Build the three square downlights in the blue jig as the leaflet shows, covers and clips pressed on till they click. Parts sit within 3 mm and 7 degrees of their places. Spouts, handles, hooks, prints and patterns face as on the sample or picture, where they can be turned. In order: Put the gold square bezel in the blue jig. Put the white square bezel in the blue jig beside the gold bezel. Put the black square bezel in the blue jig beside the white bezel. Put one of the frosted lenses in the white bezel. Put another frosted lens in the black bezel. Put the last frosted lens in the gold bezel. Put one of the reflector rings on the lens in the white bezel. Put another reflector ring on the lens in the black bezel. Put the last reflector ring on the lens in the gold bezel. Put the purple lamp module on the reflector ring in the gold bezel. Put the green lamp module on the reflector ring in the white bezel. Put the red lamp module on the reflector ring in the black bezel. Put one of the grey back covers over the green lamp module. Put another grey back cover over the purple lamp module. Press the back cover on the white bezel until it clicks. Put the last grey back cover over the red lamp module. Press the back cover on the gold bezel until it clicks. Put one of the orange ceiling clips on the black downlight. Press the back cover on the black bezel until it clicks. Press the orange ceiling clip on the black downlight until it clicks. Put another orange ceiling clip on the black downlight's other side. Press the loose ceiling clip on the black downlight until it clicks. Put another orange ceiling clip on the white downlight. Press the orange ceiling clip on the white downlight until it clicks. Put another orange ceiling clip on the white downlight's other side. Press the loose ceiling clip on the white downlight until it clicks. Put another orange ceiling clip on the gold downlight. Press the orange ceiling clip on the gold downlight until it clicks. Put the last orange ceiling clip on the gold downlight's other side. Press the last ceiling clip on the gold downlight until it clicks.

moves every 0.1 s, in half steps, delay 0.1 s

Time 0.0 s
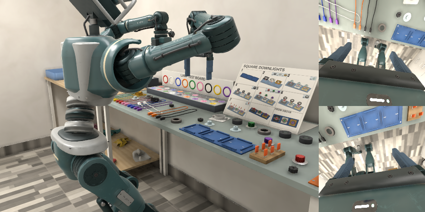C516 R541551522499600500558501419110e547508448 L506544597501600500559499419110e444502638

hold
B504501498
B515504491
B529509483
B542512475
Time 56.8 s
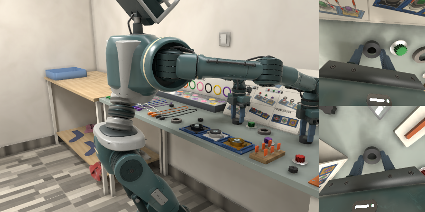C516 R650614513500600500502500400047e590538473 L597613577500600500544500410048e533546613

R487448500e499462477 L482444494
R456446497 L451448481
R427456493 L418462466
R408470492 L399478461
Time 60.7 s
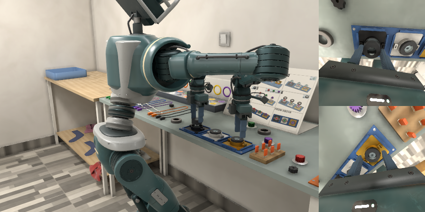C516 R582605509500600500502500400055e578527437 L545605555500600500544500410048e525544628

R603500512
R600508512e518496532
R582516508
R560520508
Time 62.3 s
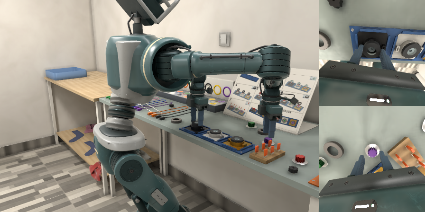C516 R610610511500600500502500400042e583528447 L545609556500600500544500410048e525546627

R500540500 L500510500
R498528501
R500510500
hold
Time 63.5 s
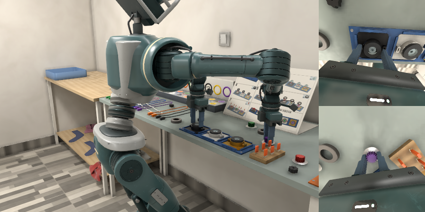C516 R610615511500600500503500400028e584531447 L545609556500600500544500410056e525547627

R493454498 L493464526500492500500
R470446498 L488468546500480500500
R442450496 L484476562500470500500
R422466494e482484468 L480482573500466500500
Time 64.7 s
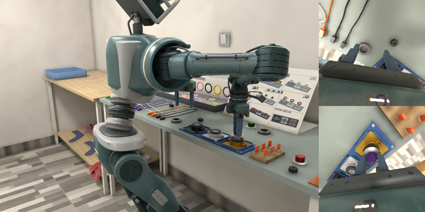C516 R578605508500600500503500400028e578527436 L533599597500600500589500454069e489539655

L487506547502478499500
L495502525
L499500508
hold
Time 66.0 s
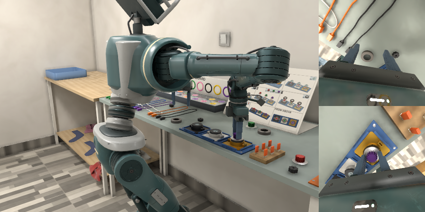C516 R578609509501600500503500400038e579529438 L530600605500600500594500465069e477538658

hold
R500496500 L498500504500498500500
R499480498 L487496526500494500500e473486504
R501462502500500500506 L475490551500490500500
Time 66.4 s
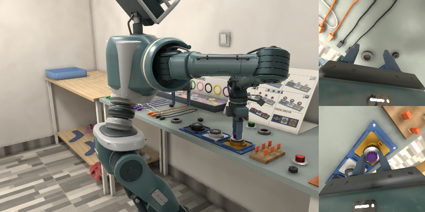C516 R578608508500600500503500400036e579529438 L530600606500600500594500466069e477538658

R506456513 L464484576498484501500
R516460529e513476525 L457484592498482501500
R531472554500498500500e529476554 L453486603501480502500
R542482574500496500500e537482573 L451490602501480502500
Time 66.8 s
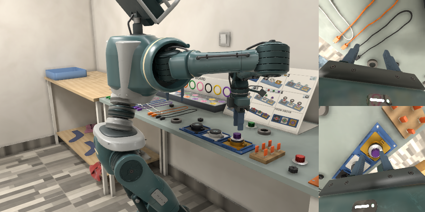C516 R580599513500600500503500400042e579525439 L522596623500600499597500477069e459535660

R547492583500496500500 L451496602500480500500
R550498586500496500500 L451500602500480500500
R550506586500496500500 L451504602501480502500
R551512585500496500500 L453508603501480502500
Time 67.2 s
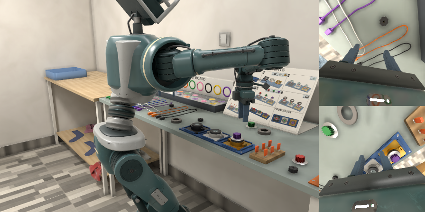C516 R591598531500600500506499400042e586523457 L511595645500600499600500492069e439533656

R550516583502496499500 L453512600501480502500
R550520583502496499500 L455516596502480499500
R549524582502496499500 L460516581502484499500
R546526579502496499500 L469512564501488502500
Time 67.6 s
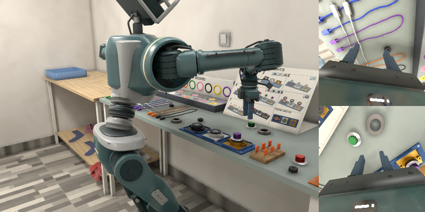C516 R601602549500600500509499400042e590526476 L501598667500600500600500507069e429532652

R536528563502496499500 L482506535501492502500
R527526545 L494502512
R516518523
R507510505 L502500499
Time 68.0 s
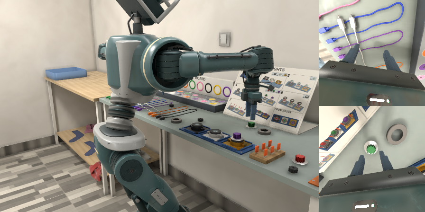C516 R608607561500600500511500401042e589531491 L498600673500600500599500512069e427531651

R502506499
R502502499500500500500
R500500500
hold
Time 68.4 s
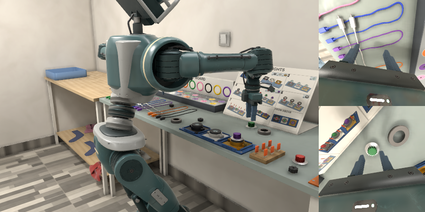C516 R609608561501600500511500401042e589532492 L498600673500600500599500512069e427531651

R500502500
R506510498
R509522495
R507536496e498512504
R502540499
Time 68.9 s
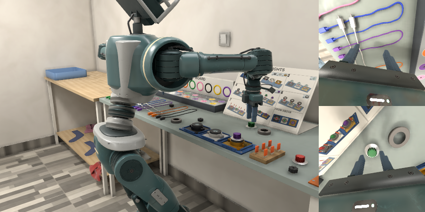C516 R610611561500600500511500401042e589534492 L498600673500600500599500512069e427531651

R500526500
R500510500
hold
R498500501500500500482
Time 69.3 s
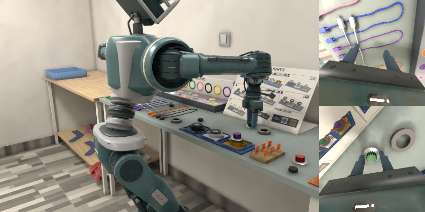C516 R610616561501600500511500401042e589536493 L498600673500600500599500512069e427531651

hold
hold
hold
R500498500 L498500504
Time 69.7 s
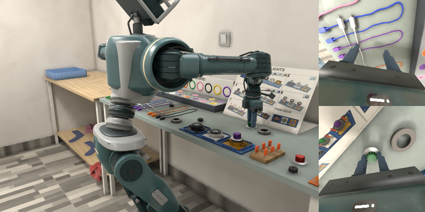C516 R610616561500600500511500401029e589536493 L498600673500600500599500512069e427531651

R500490500 L492498522
R500478500500500500494 L485498545
R499462498 L479498569
R492450494 L474500586
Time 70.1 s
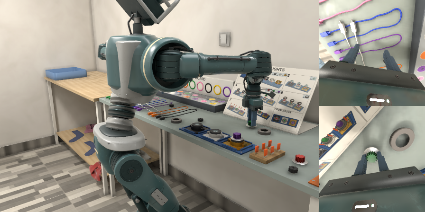C516 R610614561501600500511500401028e589535493 L496599678500600500599500512069e427531651

R468448480 L471502594
R444454466 L469508595
R426466454 L468512593
R418478450 L469516592
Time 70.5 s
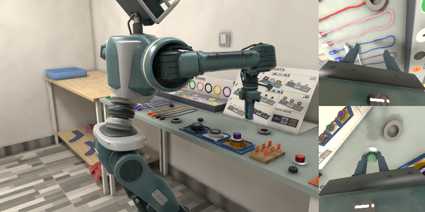C516 R603604557501600500511500401028e590528486 L490600697500600500599500512069e431532653

R414488449 L472522592
R413494447e496480454 L473526587
R414500449 L479532566e555512517
R414504449 L485534545e547510513
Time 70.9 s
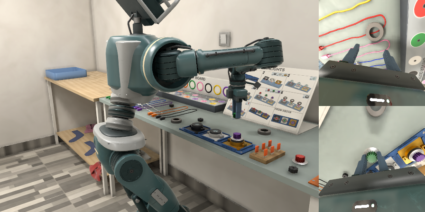C516 R585600546501600500511500401028e590524474 L484604716500600500599500512069e441535656

R414510449 L493524523501502502500e528504506
R418516450 L498512507
R434520461 L500504500500500500500
R454522473
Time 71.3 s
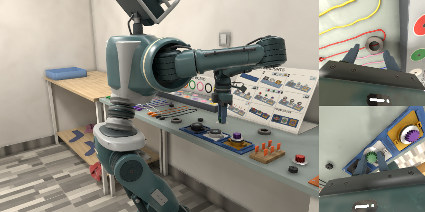C516 R567602535500600500511500401028e589523468 L482609722500600500599500511069e447536658

R476516486
R492508496
hold
hold
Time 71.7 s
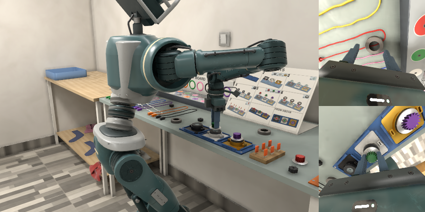C516 R561605531500600500511500401028e589525467 L482610722500600500599500511069e448536658

hold
R501504502
R503510503
R501514502
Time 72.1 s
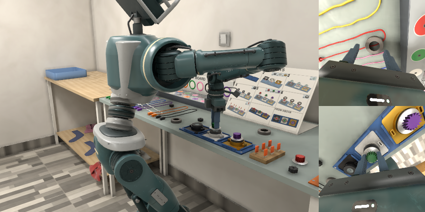C516 R561606532500600500511500401028e589525467 L482610722500600500599500511069e448536658

R501512502
R500510500
R500508500500500500510
R500504500500500500508
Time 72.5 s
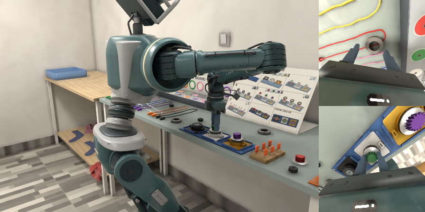C516 R561609532500600500511500401028e589527468 L482610722500600500599500511069e448536658

hold
hold
R502498499
R502480499
R502460499500500500506
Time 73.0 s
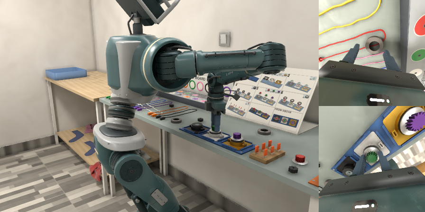C516 R561609532500600500511500401036e589527468 L482610722500600500599500511069e448536658

R511456488
R524462473
R547470454
R565478437e470488413
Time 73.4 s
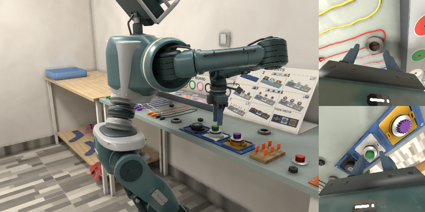C516 R564600529500600500511500401042e588523462 L482610722500600500599500511069e448536658

R573486425499500498500e463494407
R574488427e459502412
R574492427e458508423
R574494427e458510433
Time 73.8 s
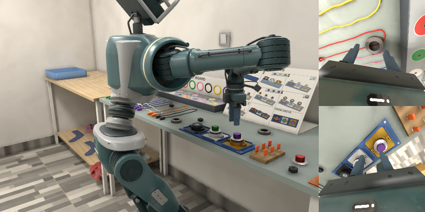C516 R579597515500600500511500401042e580522442 L482610722500600500599500511069e448536658

R574498427e460510442
R574502427
R574506427
R573510428
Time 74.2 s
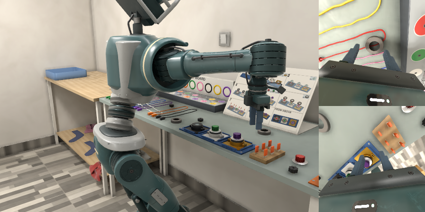C516 R595596499500600500511500401042e572524429 L482610722500600500599500511069e448536658

R573514428500500500500
R573518428
R571524432
R566532436e501502502
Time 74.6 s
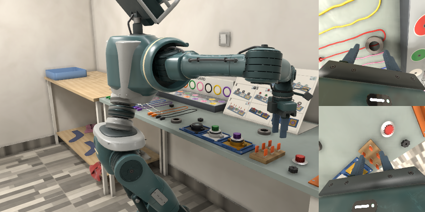C516 R611599483500600500511500401042e567527424 L482610722500600500599500511069e448536658

R554538449
R538536464
R519528482
R506514495
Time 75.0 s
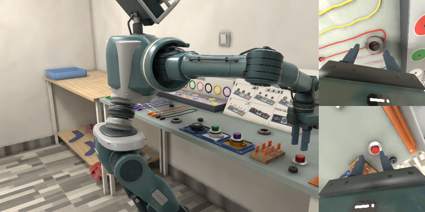C516 R622607472500600500511500401042e568528425 L482610722500600500599500511069e448536658

R500504500
hold
hold
hold
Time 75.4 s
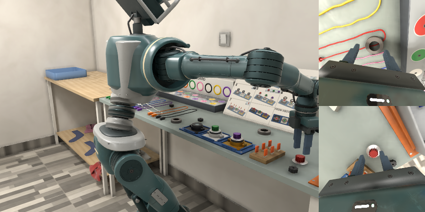C516 R623608471500600500511500401042e569529425 L482610722500600500599500511069e448536658

R496510495
R492522491
R494534492
R499540498
R501528502
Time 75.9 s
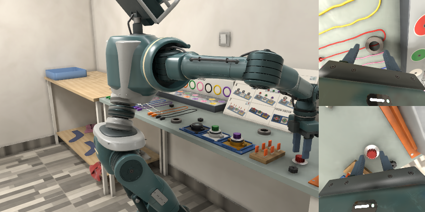C516 R622613470500600500511500401042e568530425 L482610722500600500599500511069e448536658

hold
R500500500
R500500500500500500482
hold
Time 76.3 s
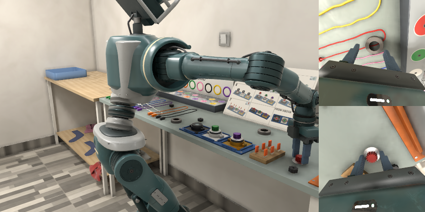C516 R622616470501600500511500401042e569531426 L482610722500600500599500511069e448536658

hold
hold
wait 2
R500498500500500500494
R500490500
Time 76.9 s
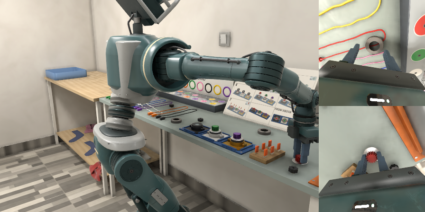C516 R622616470500600500511500401028e569531426 L482610722500600500599500511069e448536658

R500478500
R497460503
R492444509500498500500
R475436526500496500500
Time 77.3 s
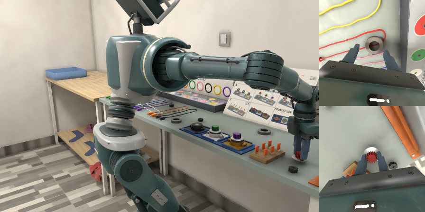C516 R622612470500600500511500401028e568530425 L482610722500600500599500511069e448536658

R457434545500492500500
R442446562498490501500
R434464572500490503500e509480511
R431476577501490502500e514484514
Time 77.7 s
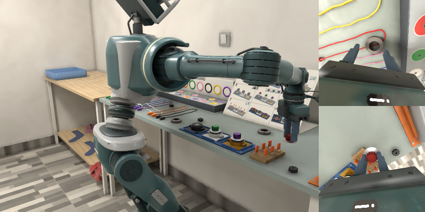C516 R614598479501600500516500401028e566528423 L482610722500600500599500511069e448536658

R430482578500488500500e521486522
R427488578500488500500
R428490579500488500500
R430494578501488502500
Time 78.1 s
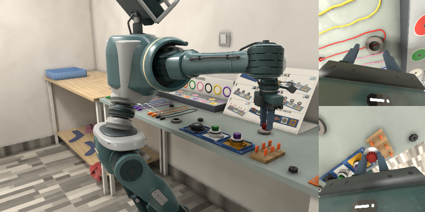C516 R598594496501600500524499403028e571524428 L482610722500600500599500511069e448536658

R430498578501488502500
R428500579501488502500e542482567
R428500579500488500500e543478581
R428502579500490500500e541482585
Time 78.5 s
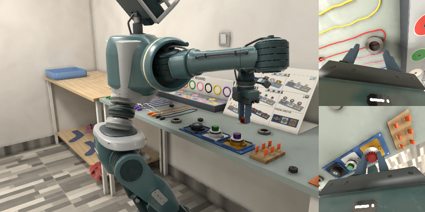C516 R583593512500600500533500406028e579521440 L482610722500600500599500511069e448536658

R428504579501490502500e537492593
R428506579501488502500e532494603
R429508581500488500500e527494609
R430510578500488500500e517500615
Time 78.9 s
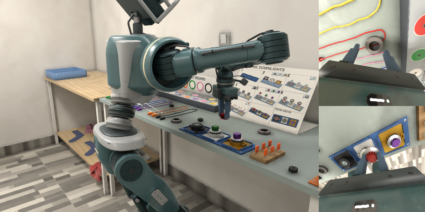C516 R567594530500600500541499409028e587518461 L482610722500600500599500511069e448536658

R430512578501488502500e508508615
R431522577501488502500e501514612
R437534572503490500500
R449542555503492500500
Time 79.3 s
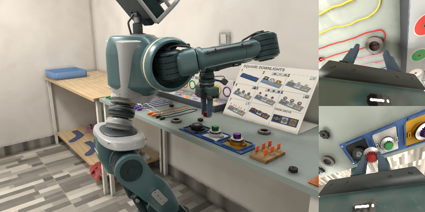C516 R552597546500600499549499413028e589520486 L482610722500600500599500511069e448536658

R468540537
R484526518500498500500
hold
R500502500
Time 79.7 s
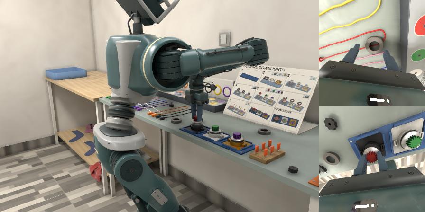C516 R544605555500600500552500415028e587525499 L482610722500600500599500511069e448536658

hold
R502500499
hold
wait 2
R503504500 L503502503
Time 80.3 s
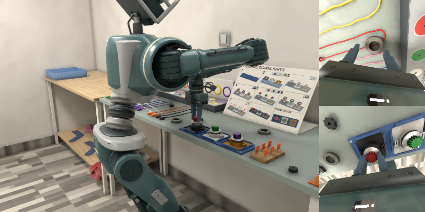C516 R544605555500600500552500415028e587525500 L482610722500600500599500511069e448536658

R506510498 L505506506
R503512497 L508508506
R502512499 L506510508
R500510500 L504522505
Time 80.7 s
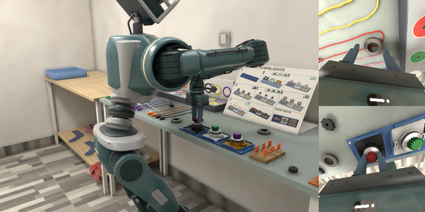C516 R544607555500600500552500415028e587526499 L483611724500600500599500511069e450536659

R500508500 L501532502
L500524500
hold
R500500500
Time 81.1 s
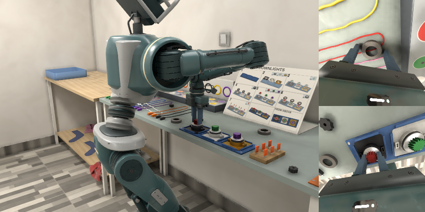C516 R545609555500600500552500415028e587527499 L483616724500600500599500511069e453539659

R500500500500500500510 L499498498500500500482
R500500500500500500508
hold
hold
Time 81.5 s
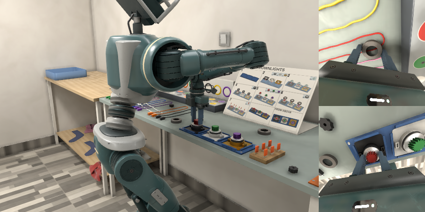C516 R544609555500600500552500415036e587527499 L483616724500600500599500511056e453539659

R500496500
R500480500 L500490500500500500494
R503462500500500500532 L500478500
R516456497 L503462495
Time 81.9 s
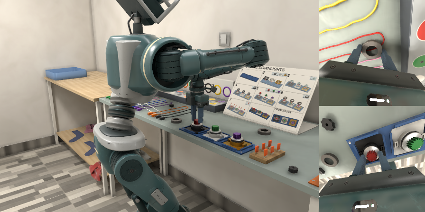C516 R545606555500600500552500415036e587526499 L483614724500600500599500511055e452538659

R535462492 L509450482
R564472489 L519452451500508500500
R588480485 L531464421500516500500
R599488482 L539476406500518500500
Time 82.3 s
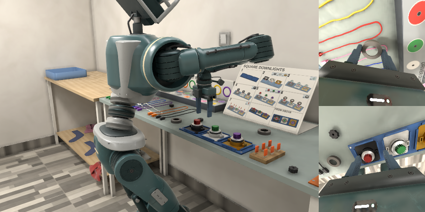C516 R555599553500600500552500415067e589522492 L486605717500600500600500507055e445534658

R601496482e503496446 L542484399497518500500
R601504482e502502452 L543488398497520500500
R601508482500500500500e501506460 L543488398499520498500
R601512482 L540488397500518500500
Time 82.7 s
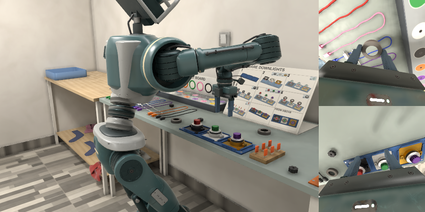C516 R577598549500600500552500415068e590521480 L495601695500600501600500493055e434533654

R600516483 L540492397498518501500
R600520483 L540492397497520500500
R598522484 L542492399497520500500
R597526483 L542492399497518500500
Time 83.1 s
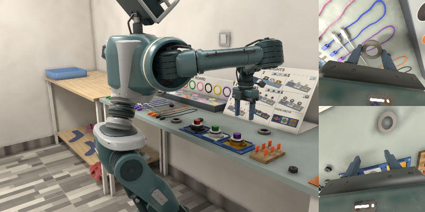C516 R598602545500600500552500415068e590525474 L504599674500600501598500479055e432532653

R593530484 L543492398497518500500
R572534487 L543492398500518500500
R549534494 L542494399500518500500
R524524498 L540494400497518500500
